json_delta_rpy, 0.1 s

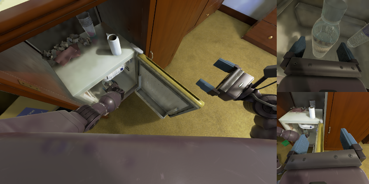R 548 -261 775, 71 70 -9, 70 -68 22, 94. L 703 279 314, 61 71 -36, 76 -65 1, 94. Camera 351 1 1070, 36 1 -93, 3 -100 0

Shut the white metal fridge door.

{"right": {"position": {"x": 0.0, "y": -0.1, "z": 0.0}}, "left": {"position": {"x": -0.6, "y": -14.3, "z": -0.3}, "rotation": {"roll": -0.2, "pitch": -1.3, "yaw": -2.7}}}
